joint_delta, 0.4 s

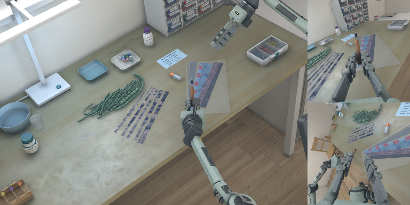R joints 11 103 16 65 132 -88 24, 497 -589 238, 65 43 -63, -33 -59 -74, 35. L joints 101 -11 -100 56 -21 23 -58, 592 -407 101, 9 -95 -29, -100 -9 -1, 13. Torso joints 124. Camera 418 860 1390, 18 -69 -70, -98 -13 -13

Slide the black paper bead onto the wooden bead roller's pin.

R464528516442529475467525 L637465332484523523716487
